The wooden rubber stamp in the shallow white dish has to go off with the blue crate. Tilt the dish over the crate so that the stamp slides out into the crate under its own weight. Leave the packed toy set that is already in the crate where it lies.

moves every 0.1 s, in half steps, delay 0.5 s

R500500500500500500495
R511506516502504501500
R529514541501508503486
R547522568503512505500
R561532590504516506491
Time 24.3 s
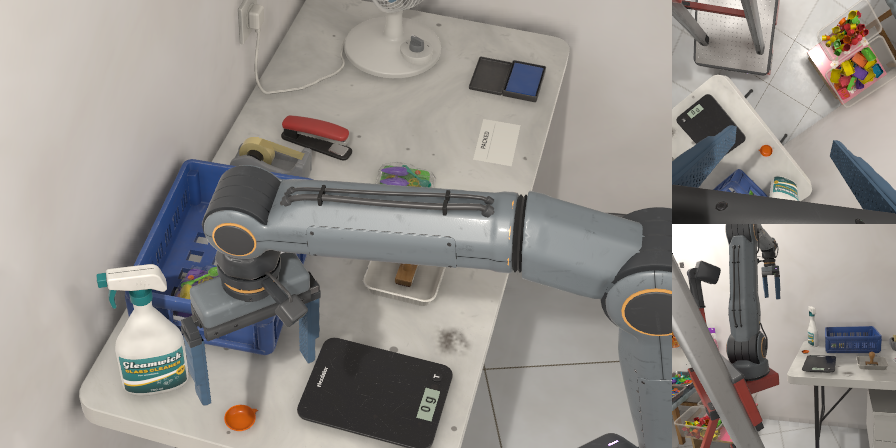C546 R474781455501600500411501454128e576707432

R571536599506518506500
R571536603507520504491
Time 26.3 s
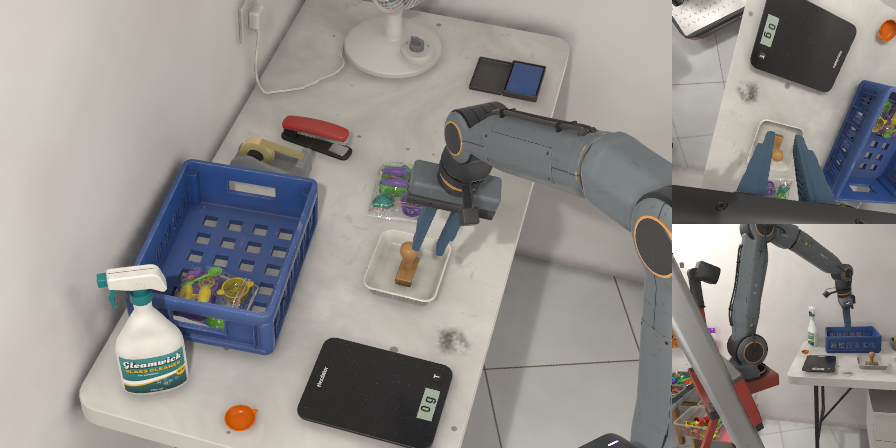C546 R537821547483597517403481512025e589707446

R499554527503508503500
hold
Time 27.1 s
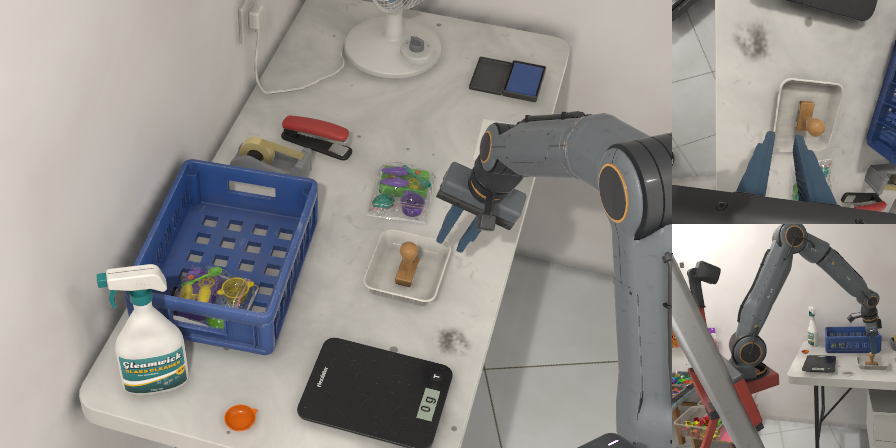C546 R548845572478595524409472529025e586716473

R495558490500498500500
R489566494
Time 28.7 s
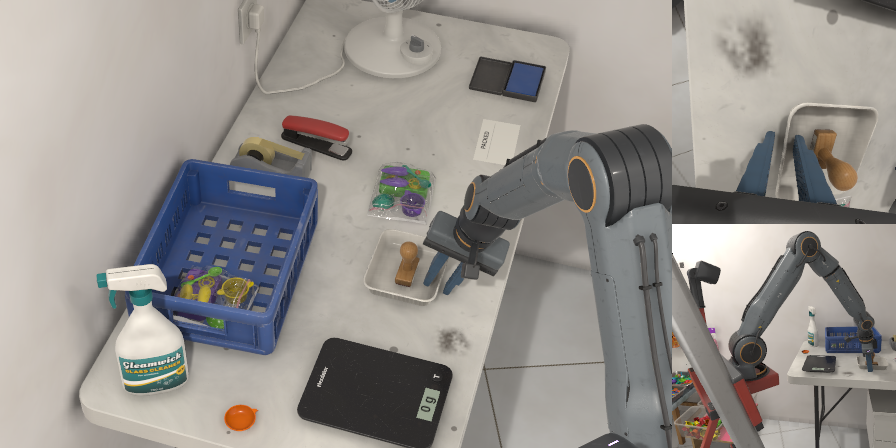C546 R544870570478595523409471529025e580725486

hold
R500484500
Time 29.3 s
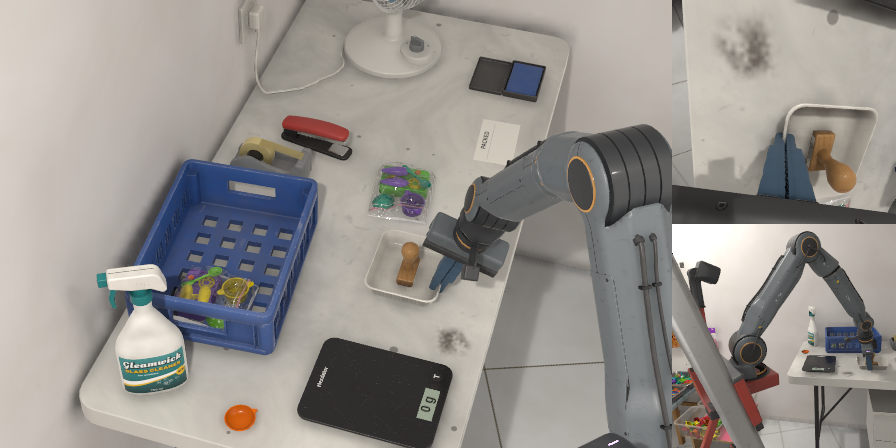C546 R544871570477594524409471529001e580725486

R475404498498504499500
R453416495498506499500
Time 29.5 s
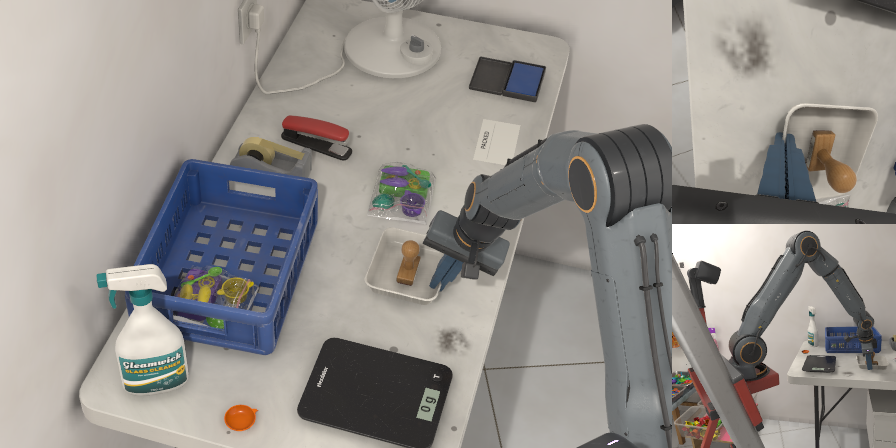C546 R544868570477594524409471529001e580724485

R433430493500506500500
R418446492500506500500
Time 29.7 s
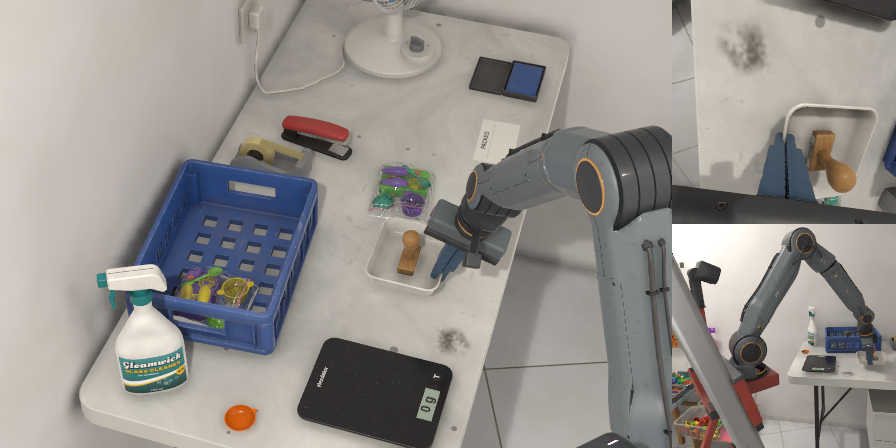C546 R544861570477594524409471529001e582722481

R408464491499506502500
R402482491499506502500
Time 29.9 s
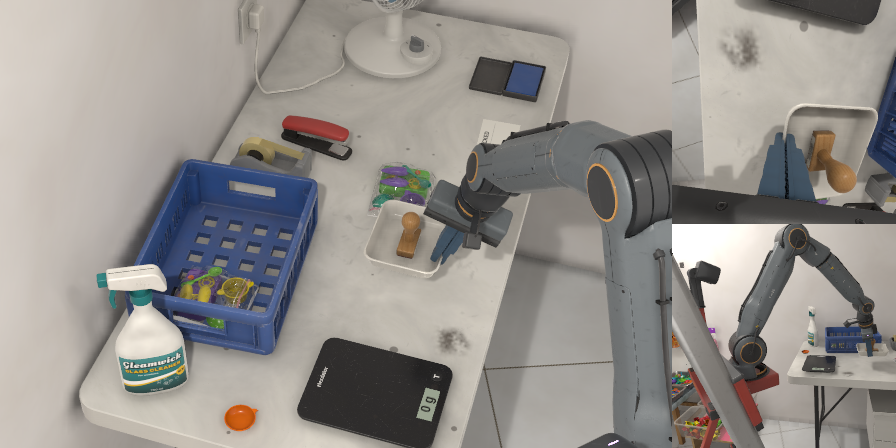C546 R542850570478594524409471530001e583718475

R400494490500506500500
R399500492500504500500
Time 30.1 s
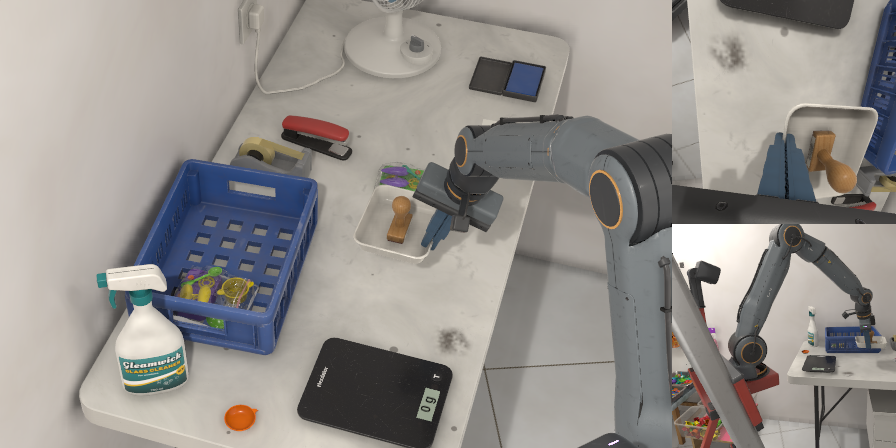C546 R537841570479595524410472532001e583716471

R398498492501504503500
R399500492501506503500
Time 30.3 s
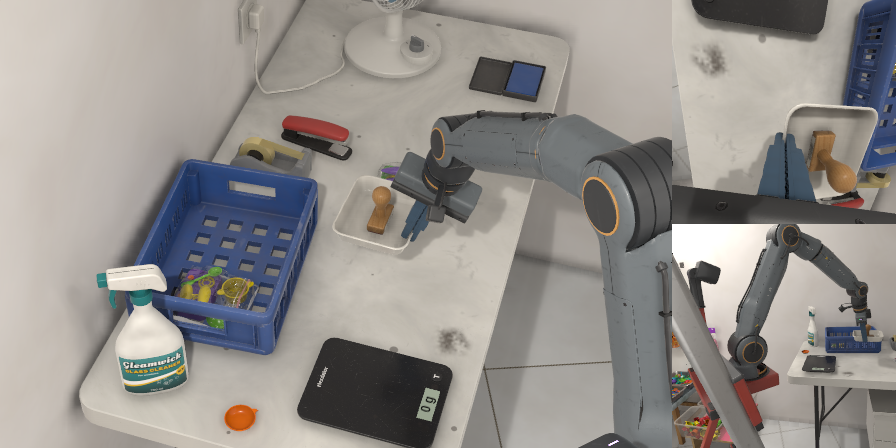C546 R527836569480595525410472534001e580715468

R400500490499506502500
R400500490499504502500
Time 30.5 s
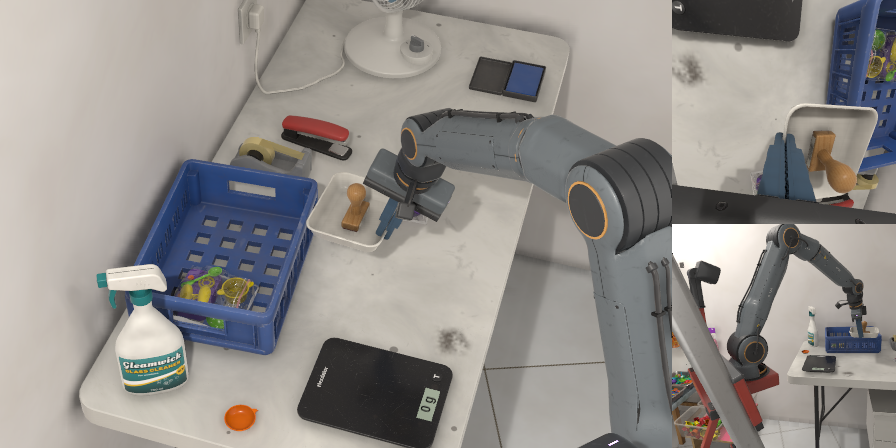C546 R517835568481595525411472537001e576716468

R398498490501504503500
R400502490501506503500
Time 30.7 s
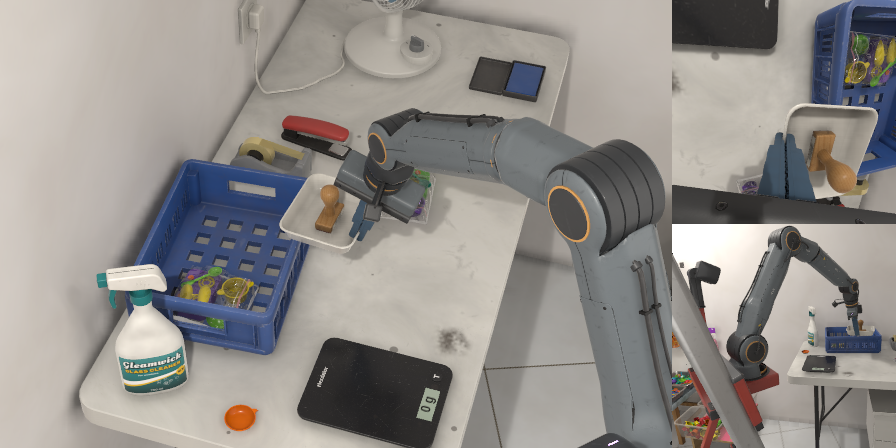C546 R506835567481595526412472538001e571718470

R408506493499504502500
R435504493492502506500
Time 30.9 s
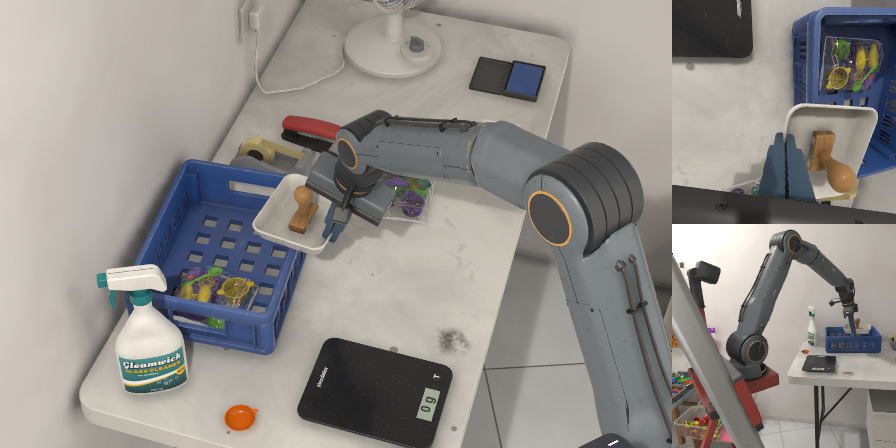C546 R495835566482595526413472540001e566720471

R466500495486502510500
R488498498489500507500
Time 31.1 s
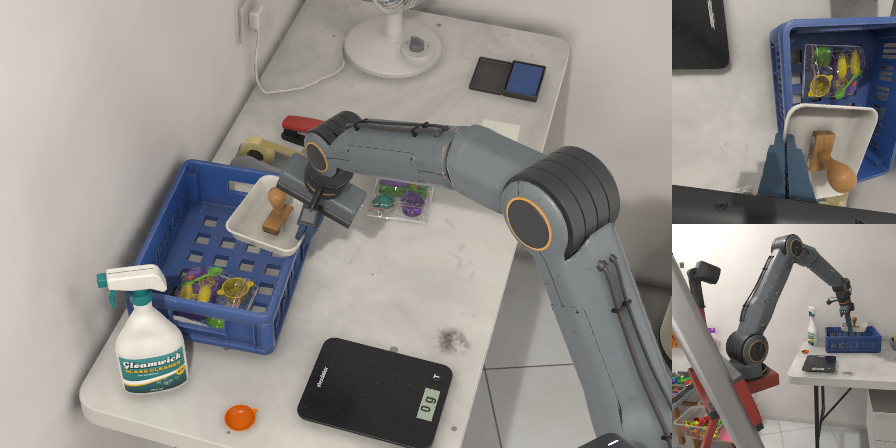C546 R484835565482595526414472542001e560723473

hold
hold
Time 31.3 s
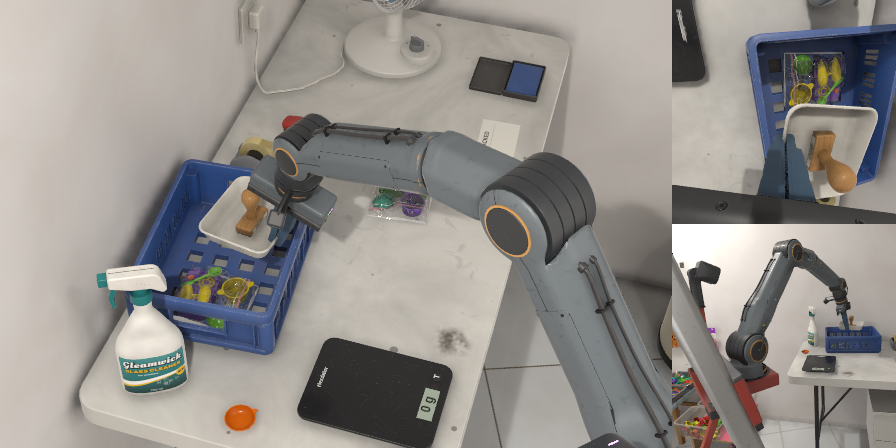C546 R473835564483595527415472544001e554727474

R501498503501500503500
hold
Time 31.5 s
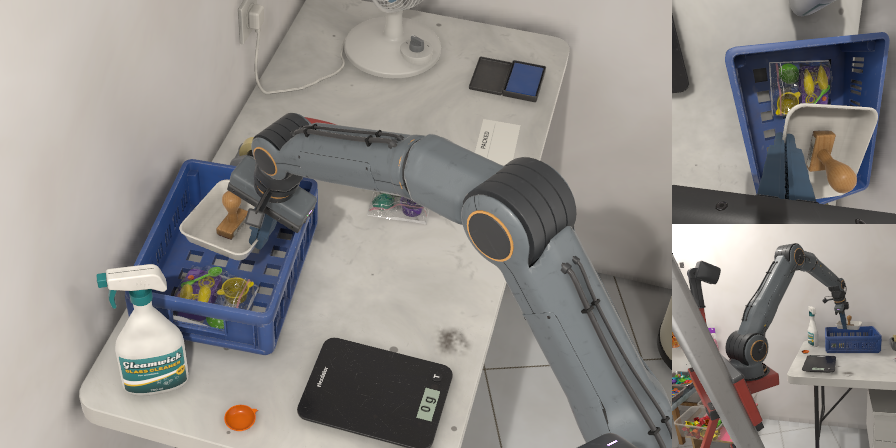C546 R467835564481595523416472546001e550731476

hold
R498504499492500504500
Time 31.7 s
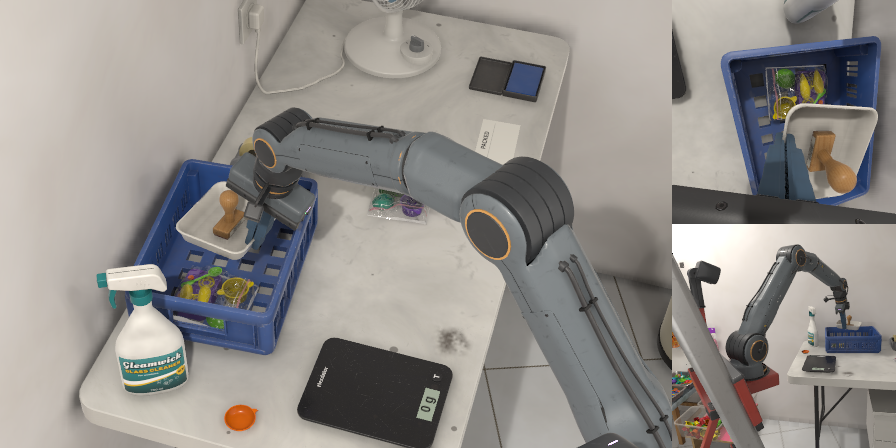C546 R466836564479596520416472547001e549732477

R497508497482500509500
R498514499474500515500
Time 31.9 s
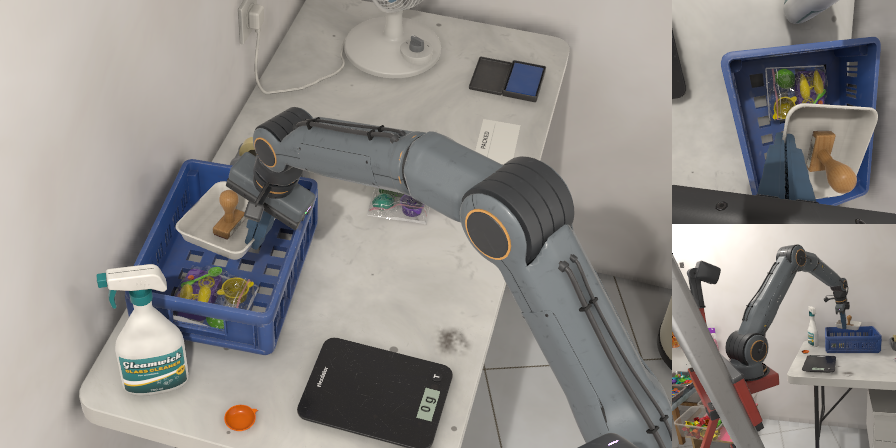C546 R466835564479596520416472547001e550732477

R500520500469500517500
R501524503467500517500
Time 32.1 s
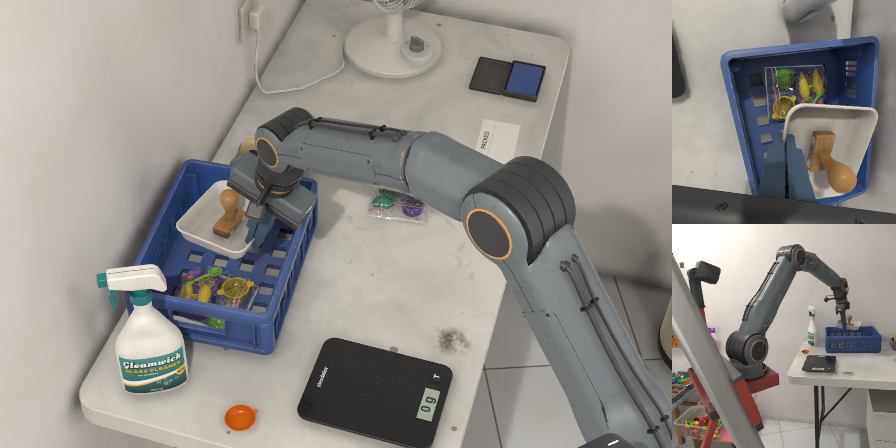C546 R466835564478595520416471546001e550732477

R502526501467500517500
R502526501467500519500
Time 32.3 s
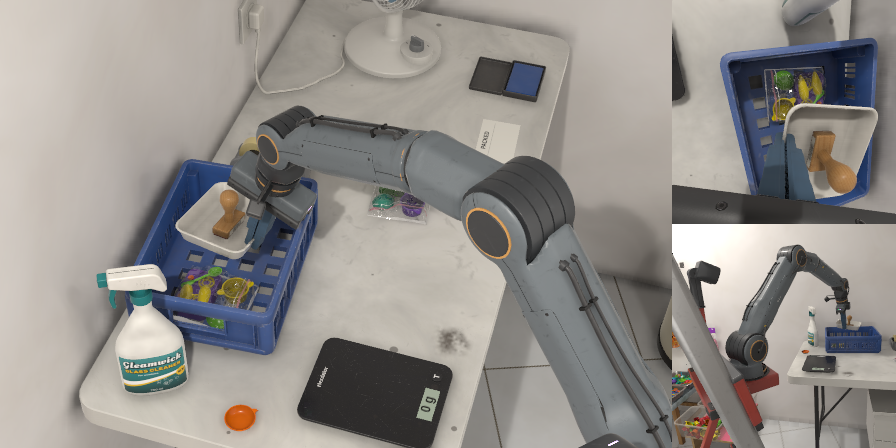C546 R466836564477596517417471548001e550732478

R501524503467500519500
R501518504467500519500
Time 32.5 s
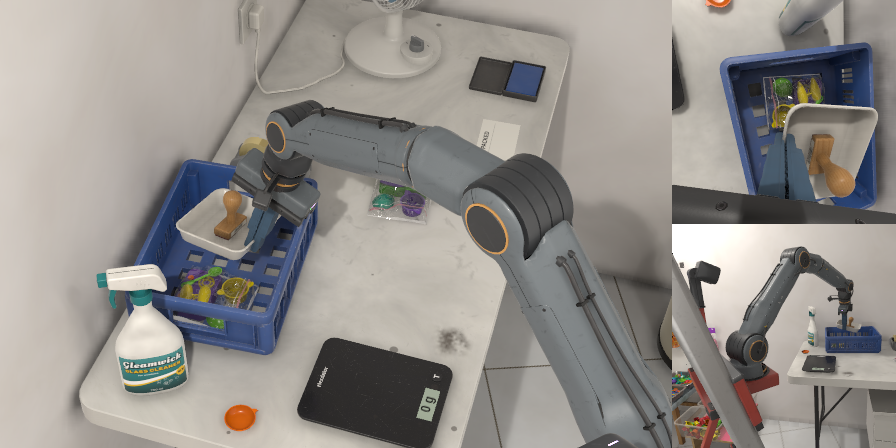C546 R466838563471596507419472551001e550734481

R503510503469500517500
R505500504472500516500
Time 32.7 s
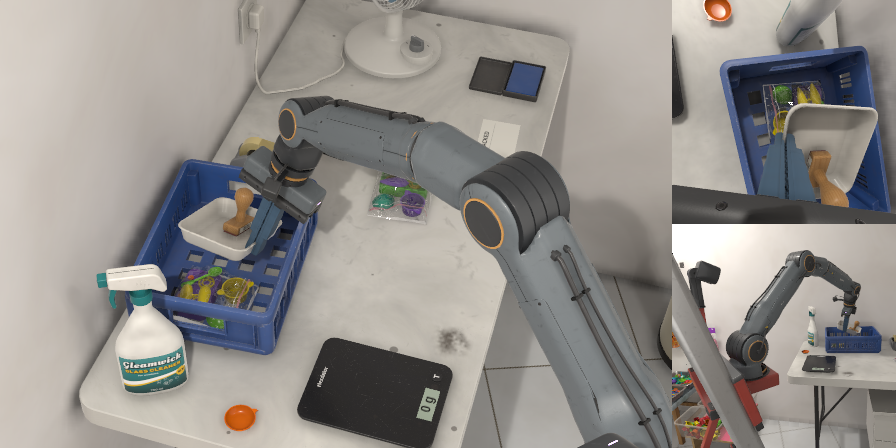C546 R466841563466594495420474554001e551738487

R503492503472500516500
R503488505474500515500
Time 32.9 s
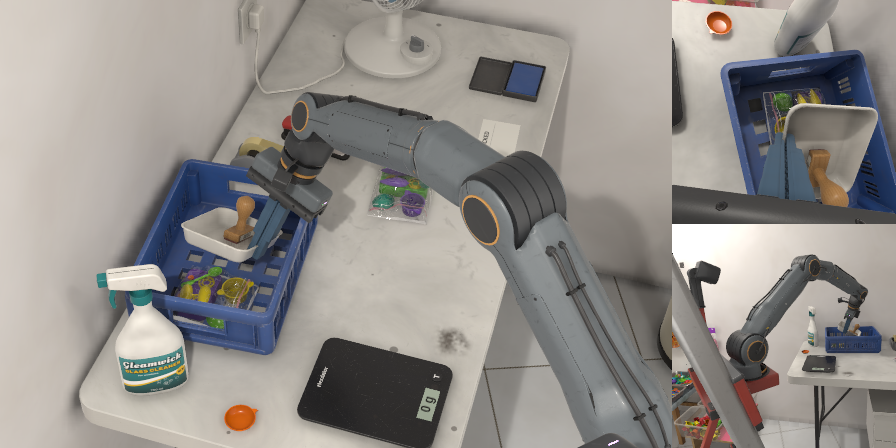C546 R466843564460590483422475558001e551742492

R502486507477500513500
R504484508477500513500
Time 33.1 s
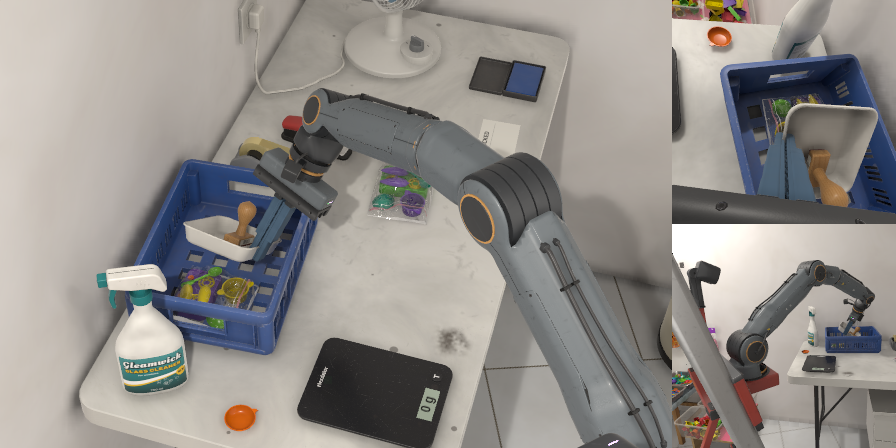C546 R466845564454584473424478560001e552748498

R506488508477500513500
R506486508477500513500
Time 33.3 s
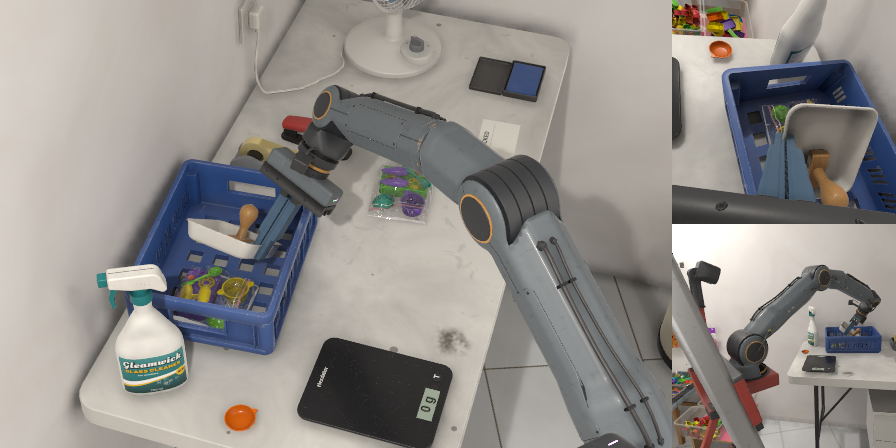C546 R467845564449578464425480563001e553753503

R505486510477500511500
R503490509480500510500
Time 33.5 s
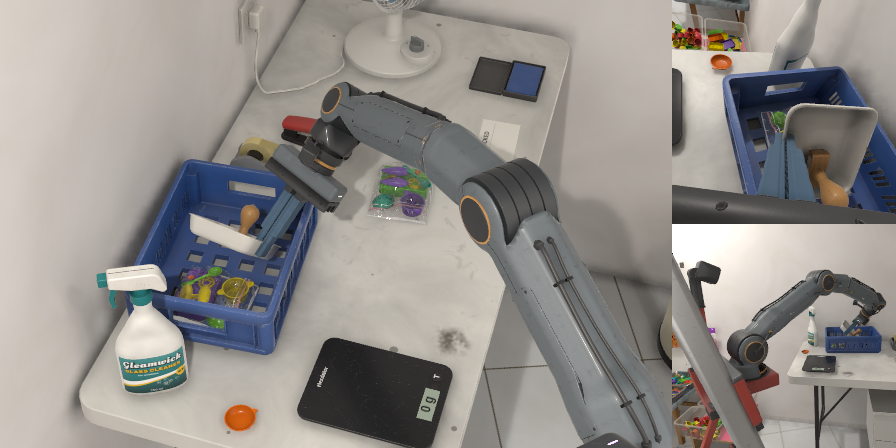C546 R467843565445572457426482565001e554758507

R504492508484500510500
R503496505492500506500
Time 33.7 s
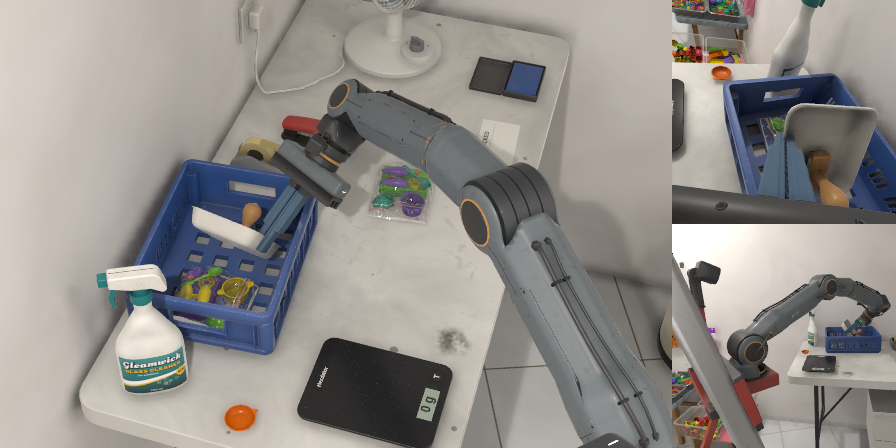C546 R467842566442565451427484566001e554763510

hold
hold
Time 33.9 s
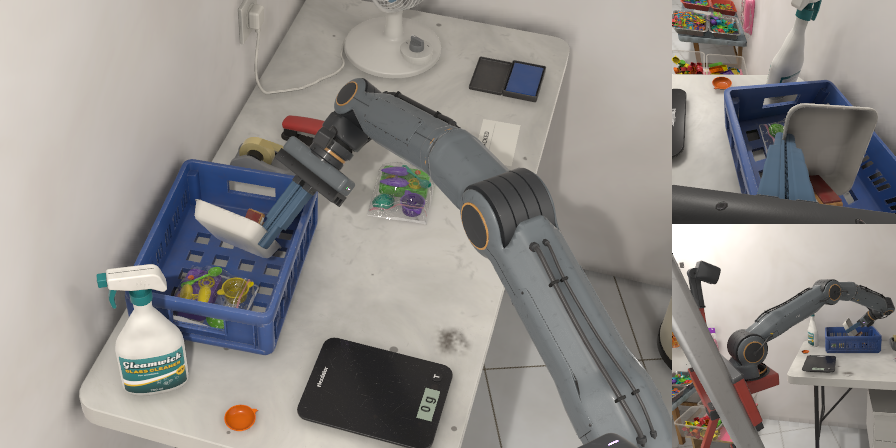C546 R468840567439558446427487567001e555768513

hold
hold
